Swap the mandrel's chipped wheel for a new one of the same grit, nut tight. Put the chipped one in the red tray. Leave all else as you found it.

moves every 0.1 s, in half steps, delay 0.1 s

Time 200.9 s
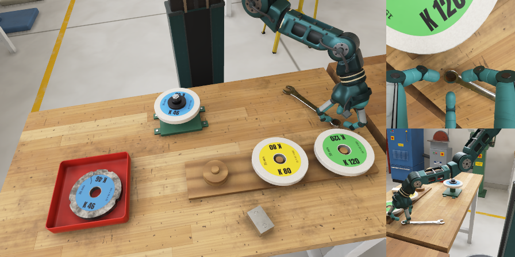C551 R599672386499600500447500585043t500470636i526515637m474515636e542594441

R500520500
R501510499500502497500
hold
R500500500500500500500
hold
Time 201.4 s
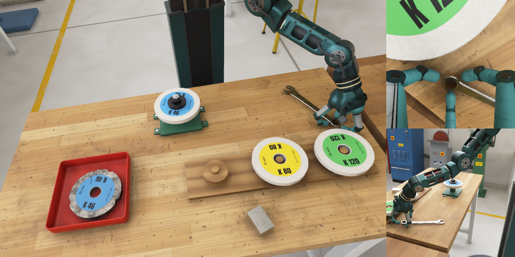C551 R599676386501600500447500585043t500470636i526515637m474515636e543593440

Rt500502500i496497500m504498500
hold
Rt500504500i496497500m504498500
Rt500505500i496497500m504498500
Ri496497500m504498500
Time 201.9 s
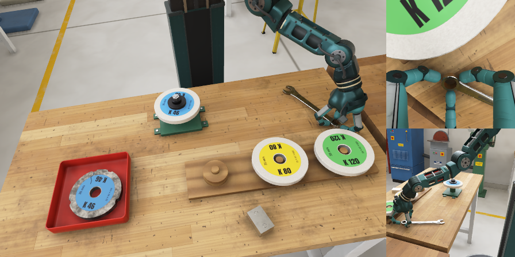C551 R599676386500600500447500585035t500473636i521512637m478513636e543593440

Rt500503500i496497500m504498500
Rt500498500i500500499m504498500
Rt500502499i496497497m504498498
Rt500509494i486492490m512493491
Rt500514492i482490487m516491487
Rt500512493i484490489m515491489
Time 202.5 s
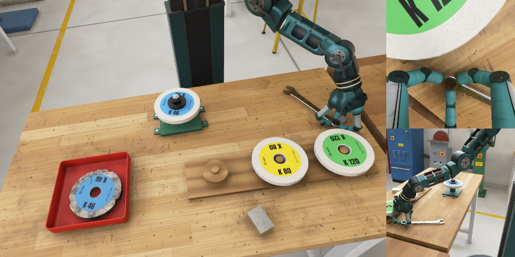C551 R599676386500600500447500585026t500476635i518510636m482510635e543593440

hold
hold
R500490500
R500482500
R500474500501500501500
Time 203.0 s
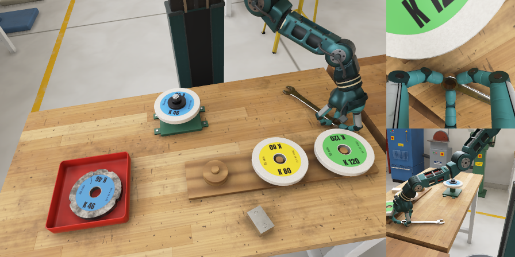C551 R599675386500600500447500585026t500477635i518510636m483510636e543593440

R500468500506500503500
R500466500507500504500
R500470500507500504500
R500480500t500513493i483489486m516490488
Rt500514492i481488484m518489486
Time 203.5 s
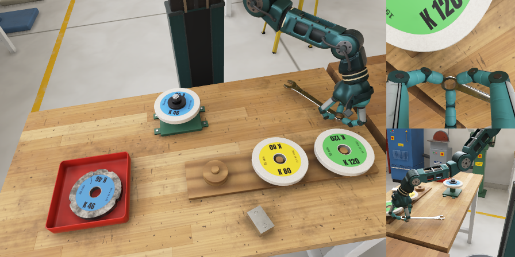C551 R599668386498600504447495585026t500477635i518510636m483510636e542593441

Rt500516490i479487481m520488483
Rt500517489i478486480m521487481
R500496500m521487482
R500484497503504500500m521487482
R499468499503508500500
R500438500501512501500
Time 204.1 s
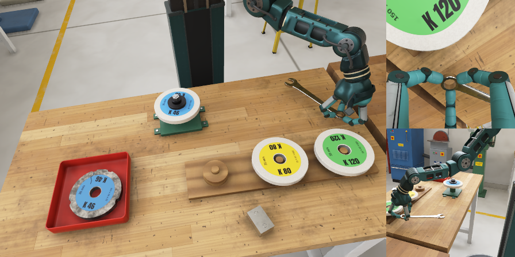C551 R599664386498600505449495586026t500477635i518510636m483510636e542594441

R496414501503518503500
R482400498503524503500i478486480m521487481
R459406494503528503500i478486480m521487481
R427434489504530502500t500517490i478486480m521487482
R401466485504528502500i478486480m521487482
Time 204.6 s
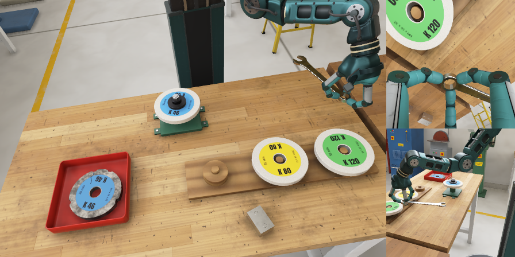C551 R594644385498600506466494594026t500477635i518510636m483510636e541595442

R386490484503526503500i478486480m521487481
R384496485501524501500i478486480m521487481
R384500485501524501500i478486480m521487481
R387500485501524501500i478486480m521487482
R387500485501524501500i478485480m521487482
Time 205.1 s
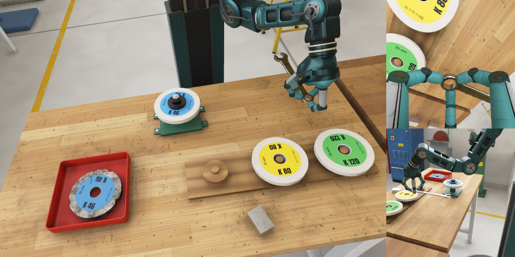C551 R562641381500600507490493599026t500477635i518510636m483510636e524604445

R387500485501524501500i478485480m521487481
R386500484501524501500i478485480m521487481
R386500484501524501500i479485480m520487481
R387500485501524501500i479485480m520487481
R390498485501524501500i479485480m520487481
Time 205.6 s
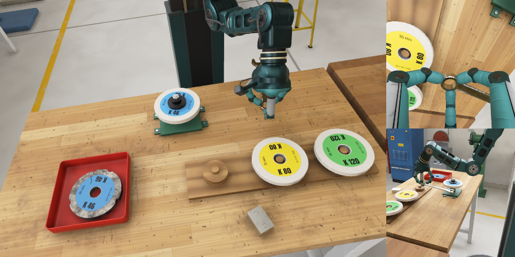C551 R536642377501600507510493599026t500477635i518510636m483510636e514607448

R389498484501524501500i479485480m520487481
R389500484500524503500i479485480m520487481
R387500485500524503500i479485480m520487481
R387498485501524501500i479485480m520487481
R387498485501522501500i479485480m520487481
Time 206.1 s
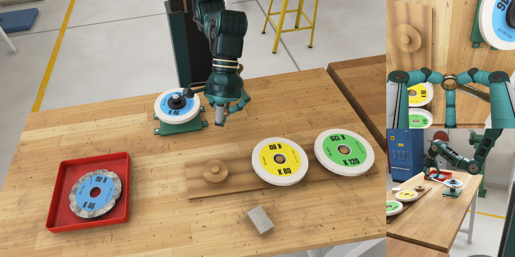C551 R507642374502600506531493595026t500477635i518510636m483510636e505608448

R389498484501522501500i479485480m520487481
R387500485501524501500t500516490i479485480m520487481
R389500484501524501500i479485480m520487481
R389498484501524501500i479485480m520487481
R387498485500524500500i479485480m520487481
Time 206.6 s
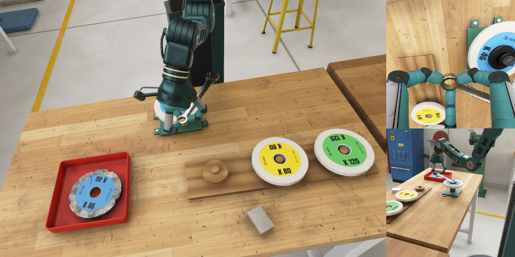C551 R475642369503600506552493585026t500477635i518510636m483510636e494605442

R387498485500524500500i479485480m520487481
R387498485501524501500i479485480m520487481
R389498484501524501500i479485480m520487481
R390498485500524500500i479484479m520487481
R390498485500524500500i479484479m520487481
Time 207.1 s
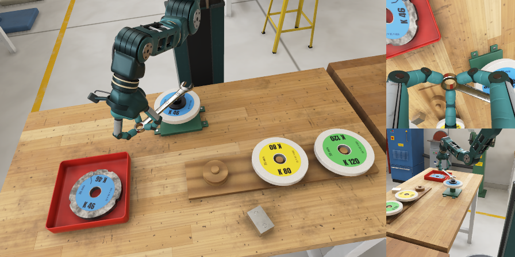C551 R446642365505600506569493572026t500477635i518510636m483510636e482599433

R396502485500522503500i479484479m520486481
R420516490500520503500i479484479m520486481
R452532496500516500500i479484479m520486481
R480532497500510500500i479484479m520486481
R496524498i479484479m520486481
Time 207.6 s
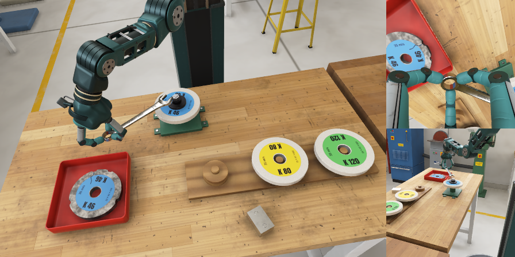C551 R428647363505600505580493560026t500477635i518510636m483510636e473592428

R503512500i479484479m520486481
Ri479484479m520486481
Ri479484479m520486481
Ri479484479m520486481
R501500501500502497500i479484479m520486481
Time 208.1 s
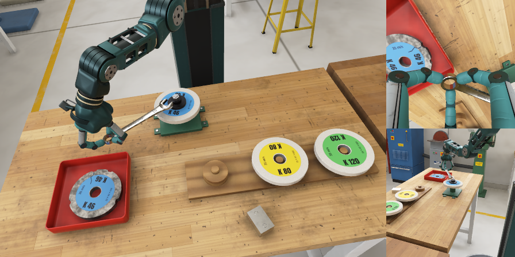C551 R428649363505600504580494560026t500477635i518510636m483510636e473592428

R504498504i479484479m520486481
R508498509502502496500i479484479m520486481
R510498510i479484479m520486481
R510498510i479484479m520486481
R508498509500500500500i479484479m520486481
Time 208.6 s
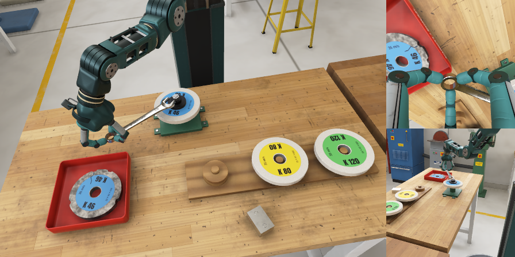C551 R430649365506600504581492559026t500477635i518510636m483510636e474594429

R508500509497500503500i479484479m520486481
R505502509496500504500i479484479m520486481
R505500509497500506500i479484479m520486481
R505500509i479484479m520486481
R508502509i479484479m520486481
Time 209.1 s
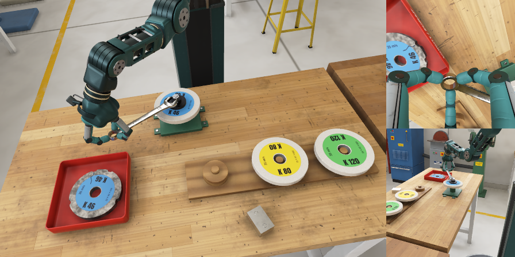C551 R431649367503600502581497559026t500477636i518510636m483510636e477597433

R510502510500500500500t500517490i479484480m520486482
R510500510i479484480m520486482
R507500510i479484480m520486482
R507502510i479484480m520486482
R508502509500500500500i479484480m520486482
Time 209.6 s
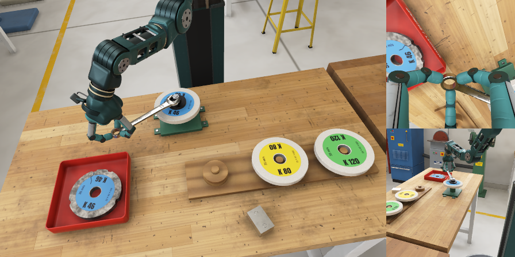C551 R433649369502600502581497558026t500477636i517510636m483510636e478599435

Ri479484480m520486482
Ri479484480m519486482
R501498501t500517489i479484480m519486482
Ri479484480m519486482
Ri480484480m519486482
Ri480484480m519486482
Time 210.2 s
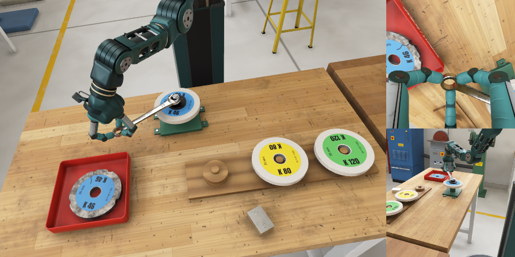C551 R433649370502600502581497559026t500477636i517510636m483510636e479599436

Ri480484480m519486482
Ri480484480m519486482
Ri480484480m519486482
Ri480484480m519486482
Ri480483480m519486482
Ri480483480m519486482
Ri480483480m519486482
Ri480483480m519486482
Ri480483480m519486482
Ri480483480m519486482
Ri480483480m519486482
Ri480483480m519486482
Ri480483480m519486482
Ri480483480m519486483
Ri480483480m519486483
Ri480483480m519486483
Ri480483480m519486483
Ri480483480m519486483
Ri480483480m519486483
Ri480483480m519486483
Ri480483480m519486483
Ri480483480m519486483
Ri480483480m519486483
Ri480483480m519486483
Ri480483480m518486483
Rt500518488i480483480m518486483
Ri480483480m518486483
Ri480483480m518486483
Ri480483480m518486483
Ri480483480m518486483
Ri480483480m518486483
Ri480483480m518486483
Ri480483480m518486483
Ri480483480m518486483
Ri480483480m518486483
Ri480483480m518486483
Ri480483480m518486483
Ri480483480m518486483
Ri480483480m518486483
Ri480483480m518486483
Ri480483480m518486483
Ri480483480m518486483
R497500506499504501500i480483480m518486483
R490500515499512501500i480483480m518486483
R482498528500518500500i480483480m518486483
R478498537500524500500i481483480m518486483
R477500543500528500500i481483480m518486483
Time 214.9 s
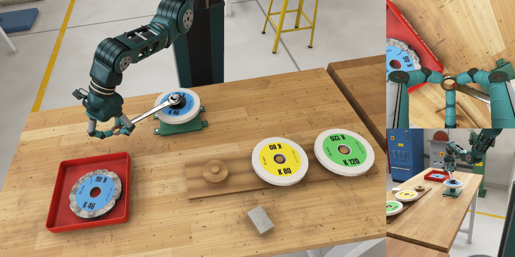C551 R431649372502600501585498553026t500477636i517510636m482510636e479600437

R479500545500528500500i481483480m518486483
R480500546500528500500i481483480m518486483
R484500548500528500500i481483480m518486483
R487500548501528499500i481483481m518486484
R489500549501528499500i481483481m518486483
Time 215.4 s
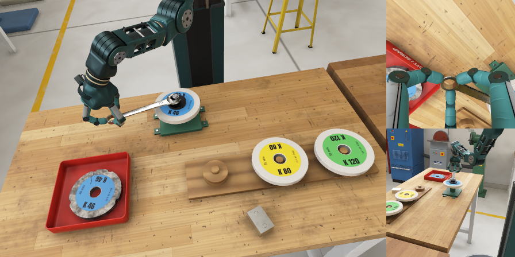C551 R426649383502600500595498531026t500477636i517510636m482510636e479603442

R491500549500528500500i481482481m518486483
R494498549500526500500i481482481m518486483
R497498549500526500500i481482481m518486483
R498500551501528499500i481482481m518486483
R501500551501528499500i481482481m518486483
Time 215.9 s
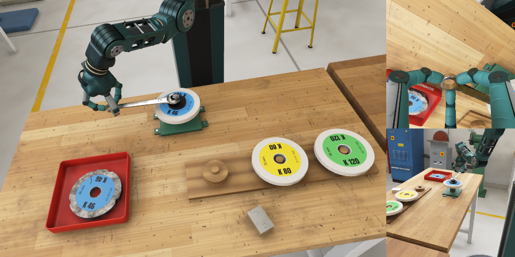C551 R423649396502600499600498507026t500477636i517510636m482510636e480605448

R504500551500528500500i481482481m518486483
R505498550500528500500i481482481m518486483
R508500550501526499500i481482481m518486483
R510500543501524499500i481482481m517486483
R510500537503520500500i481482481m518486483
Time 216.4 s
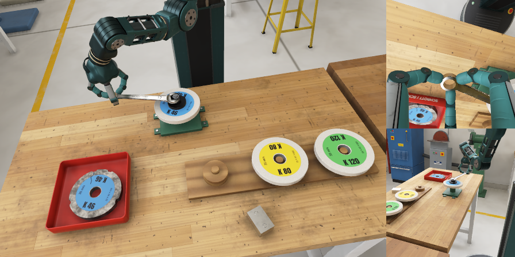C551 R423649409502600499598498480026t500477636i517510636m482510636e482608454

R509498530500516500500i481482481m517486483
R509498527500514500500t500519487i481482481m518486483
R508500520500510500500i481482481m518486483
Ri482482481m518486483
R504500504t500518488i482482482m518486484
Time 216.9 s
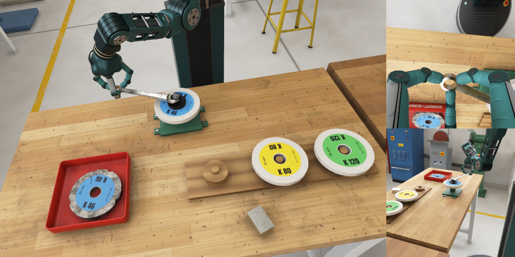C551 R425649415502600499595498468026t500477636i517510636m482510636e484609457

Ri482482482m517486484
Ri482482481m517486483
Rt500519487i482482481m517486483
R503500500500500500500i482482481m517486483
R503500503t500518488i482482482m517486484
R504498504500502500500i482482482m517486484
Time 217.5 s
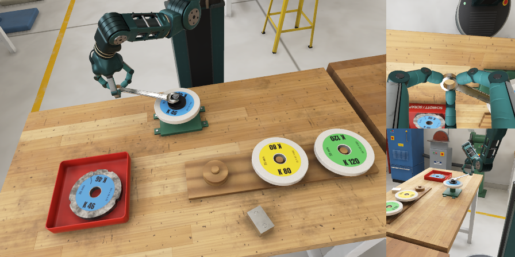C551 R425650416502600499594498467026t500477636i517510636m482510636e484609457

R505498506t500519487i482482481m517486483
R504500504i482482482m517486484
R503500503501500499500t500518488i482482482m517486484
Ri482482482m517486484
Rt500519487i482482482m517486484
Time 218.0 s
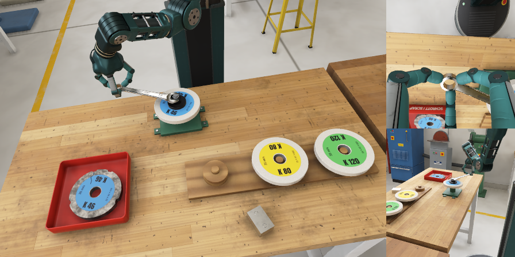C551 R425649417502600500594498465026t500477636i517510636m482510636e484609458

Ri482482482m517486484
R503500503500500500500i482482482m517486484
R504500507500504500500t500518488i482482482m517486484
R507500513500506500500i482482482m517486484
R507498513500506500500t500519487i482482482m517485484
R507498510500504500500i482482482m517485484
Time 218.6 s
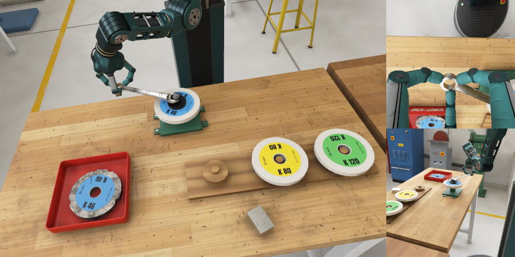C551 R426650419502600500592498462026t500477636i517510636m482510636e485609458

Ri482482482m517485484
R503500503500500500500t500518488i482482482m517485484
Rt500518487i482482482m517485483
Rt500519487i482482482m517485484
R504498502500500500500i482482482m517485484
R504498504500502500500i482482482m517485484
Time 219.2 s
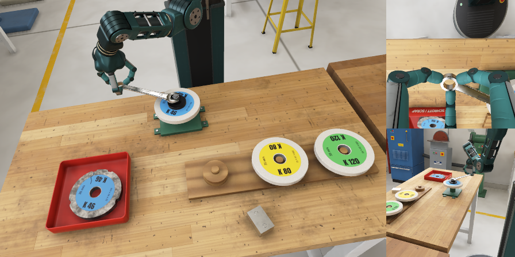C551 R426650420502600499592498460026t500477636i517510636m482510636e485609459

R505500509500504500500t500518487i482482482m517485483
R508500512500506500500i482482482m517485483
R508498514500506500500t500519487i482482482m517485484
R509498513500506500500i482482482m517485484
R507500510500504500500t500518487i482482482m517485483
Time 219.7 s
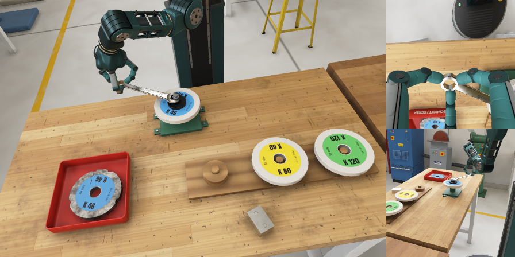C551 R427649422502600499590498456026t500477636i517510636m482510636e486610460

Rt500518488i482482483m517485484
Rt500518487i483482483m517485484
Rt500519487i483482483m517485484
R504498502500500500500i483482483m517485484
R504498504500502500500t500518487i483482482m517485484
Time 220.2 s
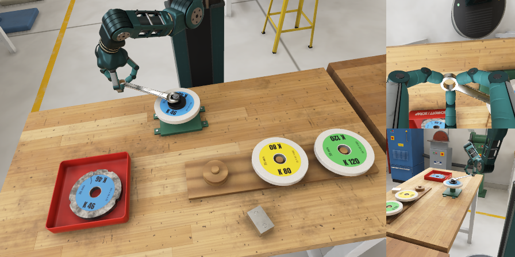C551 R428650423502600499589498454026t500477636i517510636m482510636e487610460

R505498506500504500500i483482483m517485484
R507500510500506500500i483482483m517485484
R509500513500506500500i483482483m516485484
R511498515500508500500i483482483m516485484
R511498515500508500500i483482483m516485484
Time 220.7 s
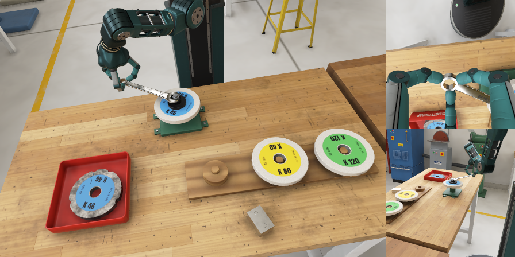C551 R429649424502600499587498450026t500477636i517510636m482510636e488610462

R508500512i483482483m516485484
Ri483482483m516485484
Ri483482483m517485484
Ri483482483m516485484
R504498502500500500500i483482483m516485484
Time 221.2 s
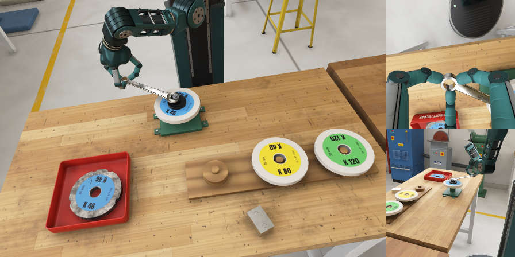C551 R430649426502600499585498448026t500477636i517510636m482510636e488610462

Rt500519487i483482483m516485484
Ri483482483m516485484
Rt500518487i483482483m516485484
Ri483482483m516485484
R504498502500500500500i483482483m516485484
Ri483482483m516485484
R504500502500500500500i483482483m516485484
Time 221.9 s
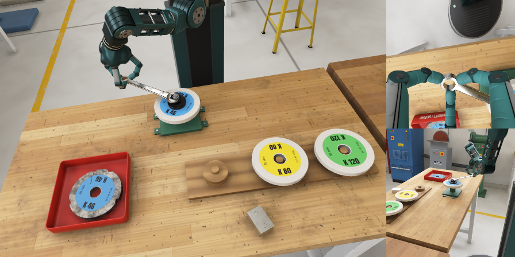C551 R430649426502600499585498447026t500477636i517510636m482510636e488610462

R504500502i483482483m516485484
R504500502500500500500i483482483m516485484
R504498502i483482483m516485484
Ri483482483m516485484
Ri483482483m516485484
Ri483482483m516485484
R500498497500498500500i483482483m516485484
R493498493500494500500i483482483m516485484
R485498492500492500500i483482483m516485484
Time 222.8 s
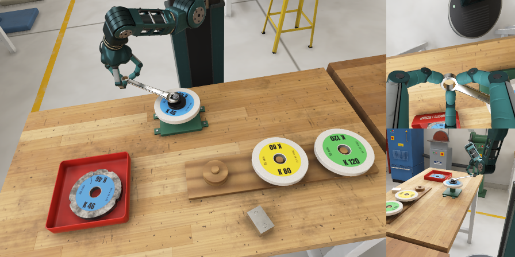C551 R430649427502600499584498446026t500477636i517510636m482510636e488611462

R477496499i483482483m516485484
R473490506t500519486i484482483m516485484
R466480510499500499500t500520486i483482483m516485484
R461468511496500496500t500518487i483481483m517484484
R469460510493496493500t500516489i483481483m516484484
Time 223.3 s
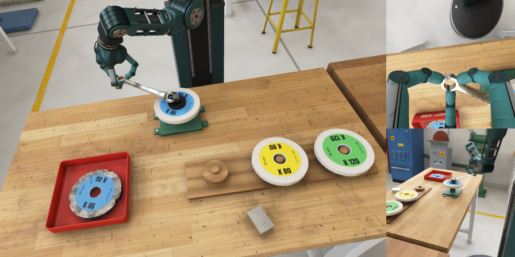C551 R426648426503600500586498449026t500477635i517510636m482510636e485610460

R500464500495488494500i483481483m516484484
R547480489499478496500t500518488i483481483m516484484
R586494477499470499500i483481483m516485484
R603498475499464499500t500517488i483481483m516484484
R605498478499462499500t500517489i483481483m516484484
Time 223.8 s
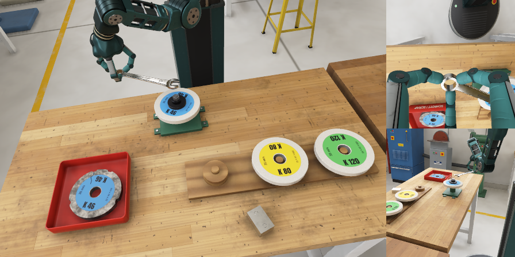C551 R430641425507600497592493462026t500477635i517510636m482510636e486610461

R603500478499462499500i483481483m516484484
R603500478499462499500t500517488i483481483m516484484
R606500475499462499500i483481483m516484484
R607498474499462499500i483481483m516484484
R607498474499462499500i483481483m516484484
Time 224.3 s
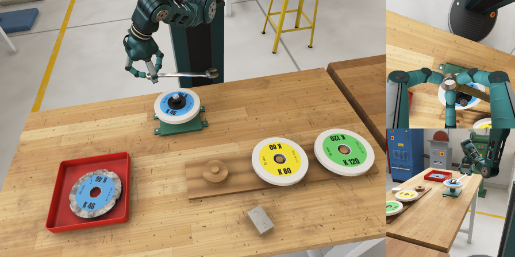C551 R460641418506600499600494498026t500477635i517510636m482510636e500612472

R606500475499462499500i483481483m516484484
R604500476497462497500i483481483m516484484
R606500475499462496500i483481483m516484484
R607498474500462497500i483481483m516484484
R606498472500462497500i483481483m516484484
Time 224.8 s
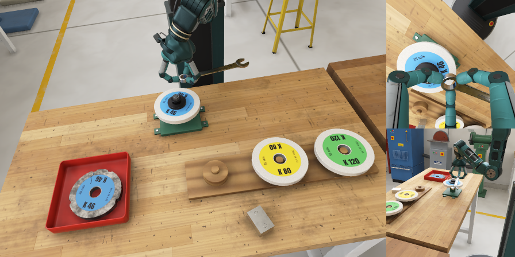C551 R487641412506600501595494532026t500477635i517510636m482510636e501613476

R606500472500462497500i483481483m516484484
R607500474500462497500i483481483m516484484
R607498474499460499500i483481483m516484484
R607498474499460499500i483481483m516484484
R607498474500462497500i483481483m516484484
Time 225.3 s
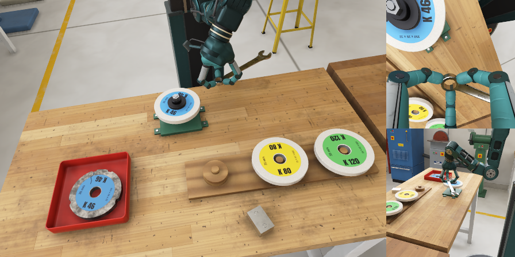C551 R511641406504600502580495560026t500477635i517510636m482510636e503612471

R607500474500462497500t500517489i483481483m516484484
R607498474500462497500i483481483m516484484
R607498474500462497500i483481483m516484484
R606498475500462497500i483481483m516484484
R604498476499462499500i483481483m516484484
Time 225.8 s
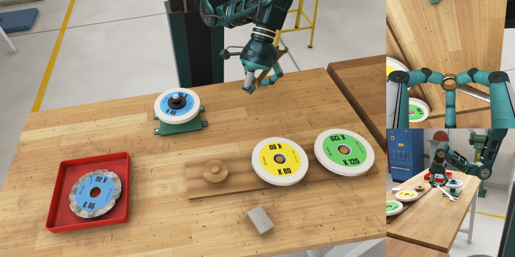C551 R541641399503600503552496585026t500477635i517510636m482510636e514610459

R604498476499462499500i483481483m516484484
R606498475500462497500i483481483m516484484
R606498475501462499500i483481483m516484484
R604498474500462500500i483481483m516484484
R604498474499462499500i483481483m516484484
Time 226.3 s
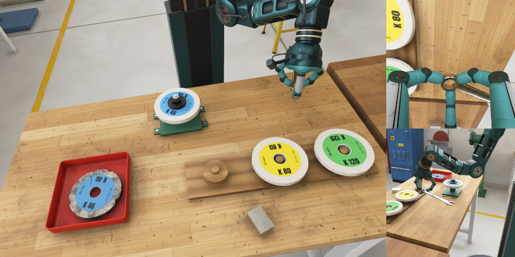C551 R566641393502600504524496597026t500477635i517510636m482510636e525606452

R601498476499462499500i483481482m516484483
R600500478501462499500i483481483m516484484
R588512480501464499500i483481483m516484484
R571528482499464499500i483481483m516484484
R550550486499462499500i483481482m516484484
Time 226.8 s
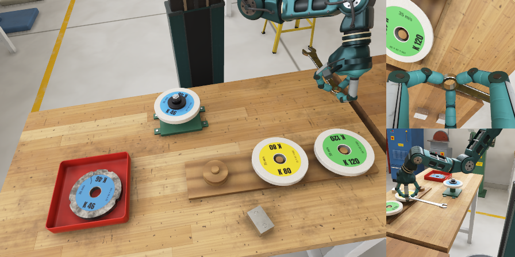C551 R592642387500600504490496599026t500477635i517510636m482510636e540596444

R531572493500462497500i483481482m516484483
R513588496501464499500i483481482m516484483
R501594499501464499500i483481483m516484484
R496582498499470499500i483481483m516484484
R496560498499480499500i483481483m516484484
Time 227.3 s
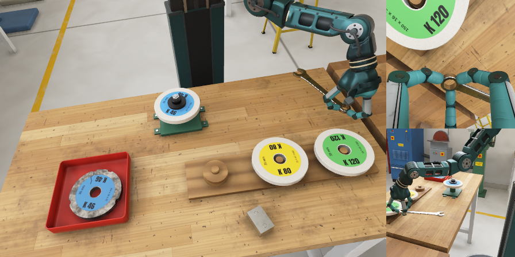C551 R600663385499600503455496589026t500477635i517510636m482510636e543593441

R497534500500490500500i483481483m516484484
R499512499501496499500i483481482m516484484
Ri483481482m516484484
Ri483481483m516484484
R499498501501500501500i483481482m516484484
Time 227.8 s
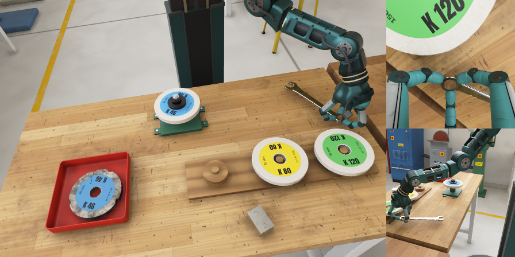C551 R600669385499600503449497586026t500477635i517510636m482510636e543593440

R499502501i483481482m516484484
R500510503i483481482m516484484
R498520504i483481482m516484484
R498524504i483481482m516484484
R497522506i483481482m516484484
